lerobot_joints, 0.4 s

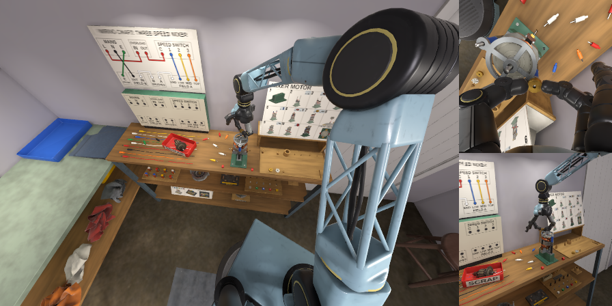R joints -32 33 19 95 -13 55 -6, 552 499 187, -1 0 -100, 47 88 -1, 19, tips 0 -23 157, 30 100 174, 0 19 159, -30 100 174. Torso joints 531. Camera 14 242 806, 50 31 -81, 53 -85 0
{"j1.pos": -31.8, "j2.pos": 33.0, "j3.pos": 19.4, "j4.pos": 94.6, "j5.pos": -12.8, "j6.pos": 54.8, "j7.pos": -6.2, "grip.pos": 12, "thumb_x.pos": 0.0, "thumb_y.pos": -23.5, "thumb_z.pos": 157.5, "index_x.pos": 30.3, "index_y.pos": 100.0, "index_z.pos": 174.1, "middle_x.pos": 0.0, "middle_y.pos": 18.8, "middle_z.pos": 159.4, "ring_x.pos": -30.3, "ring_y.pos": 100.0, "ring_z.pos": 174.1, "t1.pos": 531.3}

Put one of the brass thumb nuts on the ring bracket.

{"j1.pos": -31.8, "j2.pos": 32.9, "j3.pos": 19.4, "j4.pos": 94.9, "j5.pos": -12.9, "j6.pos": 54.2, "j7.pos": -6.1, "grip.pos": 14, "thumb_x.pos": 0.0, "thumb_y.pos": -24.7, "thumb_z.pos": 157.6, "index_x.pos": 30.3, "index_y.pos": 99.9, "index_z.pos": 174.2, "middle_x.pos": 0.0, "middle_y.pos": 20.2, "middle_z.pos": 159.7, "ring_x.pos": -30.3, "ring_y.pos": 99.9, "ring_z.pos": 174.2, "t1.pos": 531.2}
